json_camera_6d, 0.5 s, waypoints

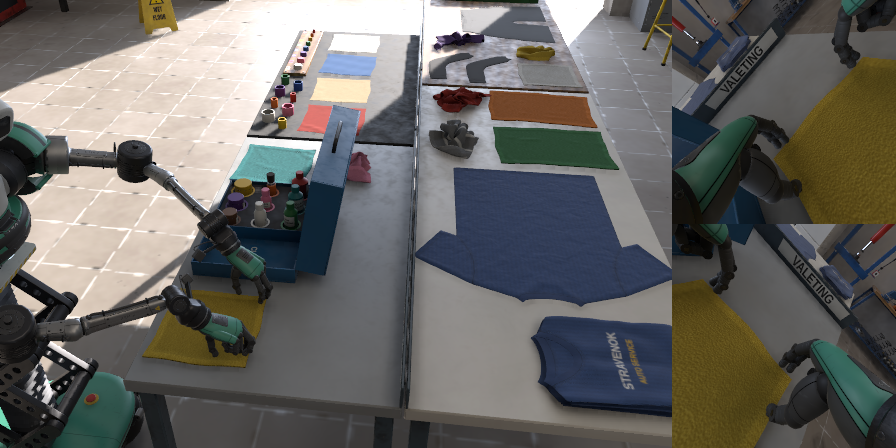R -259 309 1573, -1 81 58, 99 -9 14, 55, tips 15 12 124, 24 82 125, 6 82 125, -10 40 66, -21 39 59. L -232 190 1742, -1 81 59, -92 -24 32, 56, tips 15 -12 125, 23 -83 126, 6 -82 125, -10 -40 66, -21 -39 60. Base. Camera 2002, 0 -81 -58
{"right": {"position": [-0.259, 0.309, 1.573], "rotation": [-0.166, -0.576, 0.800, 0.986, -0.092, 0.137], "gripper": 0.055, "thumb": [0.015, 0.012, 0.124], "index": [0.024, 0.082, 0.125], "middle": [0.006, 0.082, 0.125], "ring": [-0.010, 0.040, 0.066], "little": [-0.021, 0.039, 0.059]}, "left": {"position": [-0.232, 0.190, 1.742], "rotation": [-0.396, 0.537, -0.745, -0.918, -0.240, 0.315], "gripper": 0.056, "thumb": [0.015, -0.012, 0.125], "index": [0.023, -0.083, 0.126], "middle": [0.006, -0.082, 0.125], "ring": [-0.010, -0.040, 0.066], "little": [-0.021, -0.039, 0.060]}, "base": [0.000, 0.000, 0.000]}

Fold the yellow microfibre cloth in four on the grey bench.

{"right": {"position": [-0.259, 0.323, 1.583], "rotation": [-0.166, -0.576, 0.800, 0.986, -0.092, 0.138], "gripper": 0.055, "thumb": [0.015, 0.012, 0.124], "index": [0.023, 0.082, 0.125], "middle": [0.006, 0.082, 0.125], "ring": [-0.010, 0.040, 0.066], "little": [-0.021, 0.040, 0.058]}, "left": {"position": [-0.231, 0.203, 1.754], "rotation": [-0.396, 0.537, -0.745, -0.918, -0.240, 0.315], "gripper": 0.055, "thumb": [0.015, -0.012, 0.125], "index": [0.023, -0.083, 0.126], "middle": [0.006, -0.082, 0.126], "ring": [-0.010, -0.040, 0.066], "little": [-0.021, -0.039, 0.059]}, "base": [-0.001, 0.000, -0.001]}
